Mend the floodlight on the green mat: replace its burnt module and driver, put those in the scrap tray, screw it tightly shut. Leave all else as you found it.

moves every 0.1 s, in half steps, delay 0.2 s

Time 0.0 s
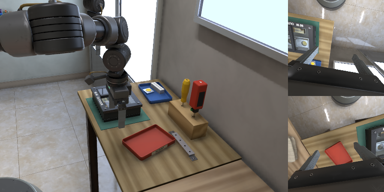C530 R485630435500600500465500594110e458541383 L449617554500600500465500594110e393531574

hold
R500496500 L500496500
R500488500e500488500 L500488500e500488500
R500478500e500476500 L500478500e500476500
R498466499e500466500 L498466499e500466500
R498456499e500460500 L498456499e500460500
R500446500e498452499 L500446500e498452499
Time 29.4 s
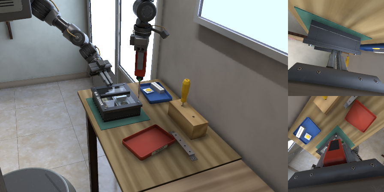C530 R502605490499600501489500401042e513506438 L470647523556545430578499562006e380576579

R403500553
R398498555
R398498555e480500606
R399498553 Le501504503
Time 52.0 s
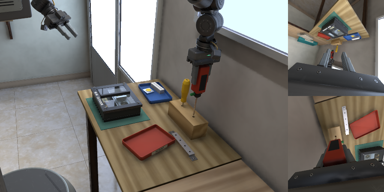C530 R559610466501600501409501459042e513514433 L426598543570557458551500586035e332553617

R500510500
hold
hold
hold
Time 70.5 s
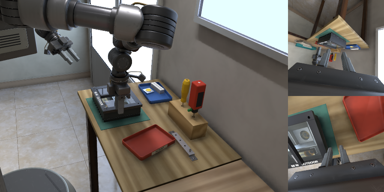C530 R480645470501600500540500408023e512548426 L426629543570557458551500586035e332583617

R457506524
R478508511
hold
hold
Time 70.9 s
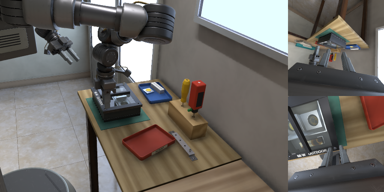C530 R470645475500600500540500408023e513551440 L426629543570557458551500586035e332583617

hold
hold
R499512502
R501522503499500502484
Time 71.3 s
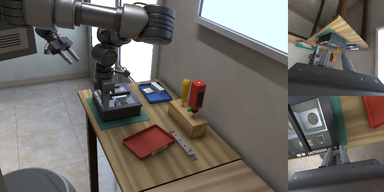C530 R470645475500600500540500408023e513551439 L426629543570557458551500586035e332583617

R500518500
R501508498500500500500
hold
hold
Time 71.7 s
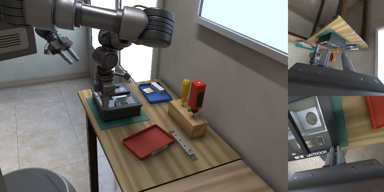C530 R470648475500600500540500408008e512553439 L426629543570557458551500586035e332583617

R500502500500500500497
hold
hold
R500486500
R500470500
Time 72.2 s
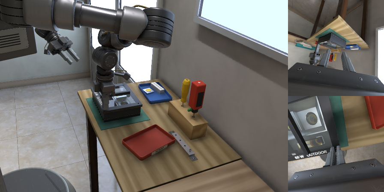C530 R470648475500600500540500408007e512553439 L426629543571557458551500586035e332583617

R500460500e502464505
R504462497
R525472484
R550488468
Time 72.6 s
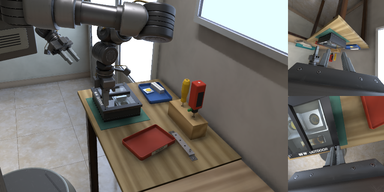C530 R471641475500600500540500408007e513548439 L426629543570557458551500586035e332583617

R572504453
R586514445
R592518442
R595518446e476496408
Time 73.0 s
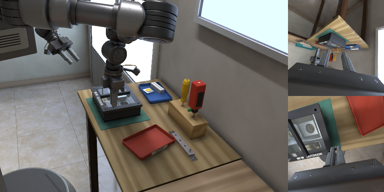C530 R484641467500600500540500408007e511546419 L426629543570557458551500586035e332583617

R597518449e477496427
R599518455e480498445
R601518456e485500462
R601516458
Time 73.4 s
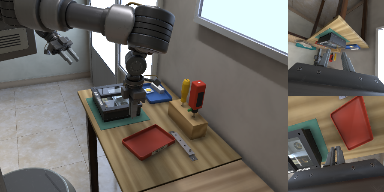C530 R503645456499600500539500408007e506546404 L426629543571557458551500586035e332583617

R602514461
R603514464
R604514467
R602514466
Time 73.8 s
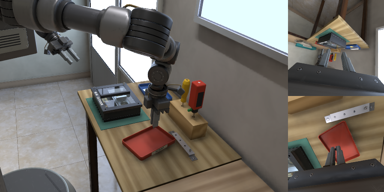C530 R524648448499600500539500408007e505546401 L426629543570557458551500586035e332583617

R596514469
R584514474
R561516482
R539516488
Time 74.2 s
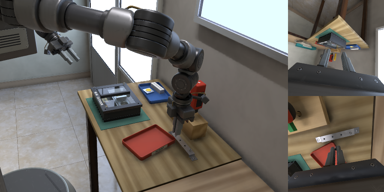C530 R544651441499600500540500408007e507548406 L426629543570557458551500586035e332583617

R518512492
hold
R500500500
hold
